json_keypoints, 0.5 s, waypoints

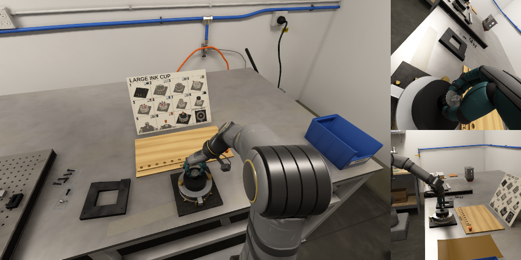R 414 26 106, 0 -1 -100, 36 93 0, 22, tips 12 22 104, 21 57 105, 6 57 105. Base. Camera 21 136 661, 73 -21 -65, -27 -96 0
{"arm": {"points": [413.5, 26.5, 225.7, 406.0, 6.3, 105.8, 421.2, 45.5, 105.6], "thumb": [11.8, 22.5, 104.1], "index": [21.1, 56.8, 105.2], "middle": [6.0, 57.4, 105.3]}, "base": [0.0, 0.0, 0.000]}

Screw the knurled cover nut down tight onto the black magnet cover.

{"arm": {"points": [410.8, 25.6, 226.0, 397.2, 22.8, 106.0, 424.3, 27.3, 105.9], "thumb": [15.8, 41.0, 97.9], "index": [19.0, 46.2, 102.3], "middle": [5.0, 46.9, 101.3]}, "base": [0.4, 0.1, 0.000]}
